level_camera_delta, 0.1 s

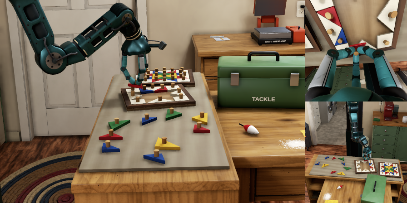R -68 431 1703, -1 100 -1, -57 -1 -82, 8, tips 0 -12 152, 11 6 152, -11 6 152. Base. Camera 1407, -1 29 96, 100 3 0

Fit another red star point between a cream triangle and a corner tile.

R498502507500500500492t500504498i494496497m506496497 B500500500
